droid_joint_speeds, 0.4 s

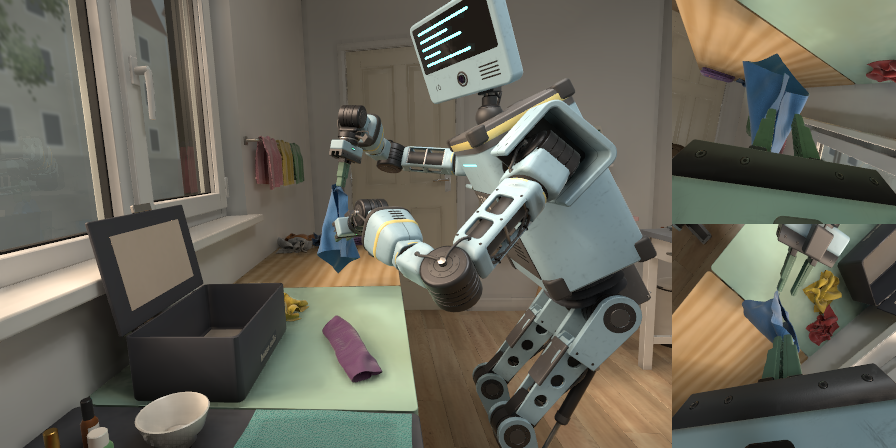R joints 121 28 -68 96 89 -100 98, 530 -91 344, 20 17 -96, 46 85 25, 2. L joints 69 30 -52 114 52 -47 3, 524 -16 188, 44 -79 -42, 87 49 0, 24. Torso joints 409. Base. Camera 396 1146 389, 12 -98 -14, -99 -12 -5

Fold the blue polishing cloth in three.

[0.00, 0.00, 0.00, 0.00, 0.00, 0.00, 0.00, 1.00, -0.21, -0.05, 0.00, 0.10, -0.47, -0.11, 0.28, 0.79, 0.000, 0.000, 0.000, 0.000]
